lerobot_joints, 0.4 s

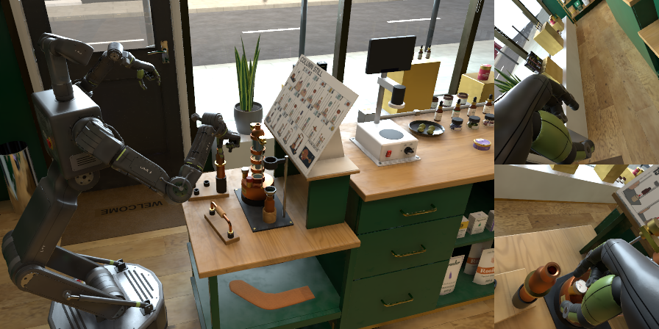R joints 42 33 -21 102 47 -88 12, 548 -212 228, 0 8 -100, 95 33 3, 23, tips 15 20 124, 15 73 125, 6 43 74, -10 40 66, -22 39 59. L joints 52 59 -15 120 64 -94 27, 470 306 383, 18 -3 -98, -97 17 -18, 31, tips 15 -15 124, 15 -78 125, 6 -43 74, -10 -40 66, -21 -39 59. Torso joints 403. Base. Camera -275 -1539 1074, 50 71 -50, 82 -58 -1
{"right_j1.pos": 42.2, "right_j2.pos": 33.0, "right_j3.pos": -20.9, "right_j4.pos": 102.1, "right_j5.pos": 46.6, "right_j6.pos": -88.2, "right_j7.pos": 11.7, "right_grip.pos": 24, "right_thumb_x.pos": 15.0, "right_thumb_y.pos": 20.3, "right_thumb_z.pos": 124.2, "right_index_x.pos": 15.2, "right_index_y.pos": 73.2, "right_index_z.pos": 125.5, "right_middle_x.pos": 6.4, "right_middle_y.pos": 43.4, "right_middle_z.pos": 73.9, "right_ring_x.pos": -10.1, "right_ring_y.pos": 40.1, "right_ring_z.pos": 65.7, "right_little_x.pos": -21.8, "right_little_y.pos": 38.9, "right_little_z.pos": 59.4, "left_j1.pos": 51.9, "left_j2.pos": 58.7, "left_j3.pos": -14.9, "left_j4.pos": 120.0, "left_j5.pos": 64.4, "left_j6.pos": -94.3, "left_j7.pos": 27.0, "left_grip.pos": 32, "left_thumb_x.pos": 14.9, "left_thumb_y.pos": -15.3, "left_thumb_z.pos": 124.2, "left_index_x.pos": 15.1, "left_index_y.pos": -78.3, "left_index_z.pos": 125.5, "left_middle_x.pos": 6.5, "left_middle_y.pos": -43.4, "left_middle_z.pos": 74.1, "left_ring_x.pos": -9.7, "left_ring_y.pos": -40.1, "left_ring_z.pos": 66.0, "left_little_x.pos": -21.5, "left_little_y.pos": -39.4, "left_little_z.pos": 59.3, "t1.pos": 402.5, "forward.pos": 0.0, "left.pos": 0.0, "turn_left.pos": 0.0}

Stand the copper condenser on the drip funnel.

{"right_j1.pos": 42.5, "right_j2.pos": 32.7, "right_j3.pos": -21.6, "right_j4.pos": 102.2, "right_j5.pos": 46.4, "right_j6.pos": -88.3, "right_j7.pos": 11.3, "right_grip.pos": 24, "right_thumb_x.pos": 15.1, "right_thumb_y.pos": 20.3, "right_thumb_z.pos": 124.7, "right_index_x.pos": 15.2, "right_index_y.pos": 73.2, "right_index_z.pos": 125.9, "right_middle_x.pos": 6.4, "right_middle_y.pos": 43.4, "right_middle_z.pos": 74.0, "right_ring_x.pos": -10.1, "right_ring_y.pos": 40.2, "right_ring_z.pos": 65.8, "right_little_x.pos": -21.5, "right_little_y.pos": 38.9, "right_little_z.pos": 59.4, "left_j1.pos": 51.9, "left_j2.pos": 58.7, "left_j3.pos": -14.9, "left_j4.pos": 120.0, "left_j5.pos": 64.5, "left_j6.pos": -94.3, "left_j7.pos": 27.0, "left_grip.pos": 32, "left_thumb_x.pos": 15.0, "left_thumb_y.pos": -15.4, "left_thumb_z.pos": 124.2, "left_index_x.pos": 15.4, "left_index_y.pos": -79.2, "left_index_z.pos": 125.5, "left_middle_x.pos": 6.5, "left_middle_y.pos": -43.7, "left_middle_z.pos": 73.4, "left_ring_x.pos": -9.8, "left_ring_y.pos": -40.0, "left_ring_z.pos": 66.0, "left_little_x.pos": -21.3, "left_little_y.pos": -39.3, "left_little_z.pos": 59.0, "t1.pos": 402.5, "forward.pos": 0.1, "left.pos": 0.0, "turn_left.pos": 0.0}
